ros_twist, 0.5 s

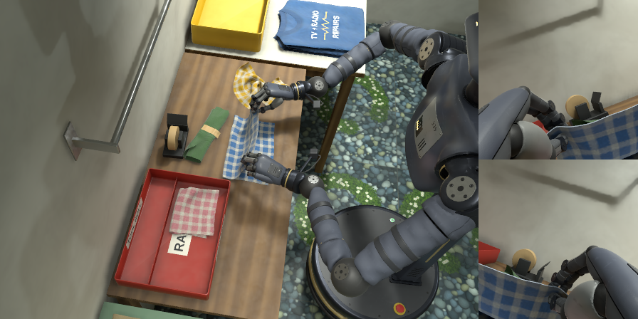R 566 -233 873, 65 40 -65, 71 -1 70, 0, tips 16 43 122, 23 56 124, 7 56 123, -10 43 56, -22 41 51. L 571 -25 873, 64 -42 -65, -71 1 -70, 0, tips 15 -43 122, 23 -56 124, 6 -55 123, -10 -43 56, -22 -42 51. Base. Camera 557 766 2099, 3 -54 -84, -99 -11 3

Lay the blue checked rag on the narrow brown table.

right_twist: {linear: {x: -0.058, y: 0.002, z: -0.077}, angular: {x: 0.00, y: -0.05, z: 0.00}}
right_gripper: {position: 0.000}
right_thumb: {thumb_x: 0.000, thumb_y: 0.000, thumb_z: 0.000}
right_index: {index_x: 0.000, index_y: 0.000, index_z: 0.000}
right_middle: {middle_x: 0.000, middle_y: 0.000, middle_z: 0.000}
right_ring: {ring_x: 0.000, ring_y: 0.000, ring_z: 0.000}
right_little: {little_x: 0.000, little_y: 0.000, little_z: 0.000}
left_twist: {linear: {x: -0.059, y: 0.002, z: -0.076}, angular: {x: 0.00, y: -0.04, z: 0.00}}
left_gripper: {position: 0.000}
left_thumb: {thumb_x: 0.000, thumb_y: 0.000, thumb_z: 0.000}
left_index: {index_x: 0.000, index_y: 0.000, index_z: 0.000}
left_middle: {middle_x: 0.000, middle_y: 0.000, middle_z: 0.000}
left_ring: {ring_x: 0.000, ring_y: 0.000, ring_z: 0.000}
left_little: {little_x: 0.000, little_y: 0.000, little_z: 0.000}
cmd_vel: {linear: {x: 0.000, y: 0.000}, angular: {z: 0.000}}
